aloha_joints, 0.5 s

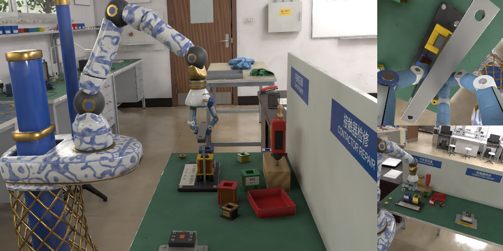R joints -18 18 -33 110 11 54 161, 470 -74 176, 2 -2 -100, -100 0 -2, 17, tips 0 -25 147, 6 11 141, -6 11 141. Torso joints 511. Base. Camera 574 -1365 545, -11 96 -26, 99 10 -4
[-0.317, 0.314, -0.572, 1.917, 0.186, 0.940, 2.804, 0.12, 0.000, -0.025, 0.147, 0.006, 0.011, 0.141, -0.006, 0.011, 0.141, 0.511, 0.000, 0.000, 0.000]

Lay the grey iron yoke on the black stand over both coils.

[-0.315, 0.366, -0.542, 1.947, 0.236, 0.855, 2.787, 0.01, 0.000, 0.000, 0.135, -0.005, -0.003, 0.131, 0.005, -0.003, 0.131, 0.511, 0.000, 0.000, 0.000]
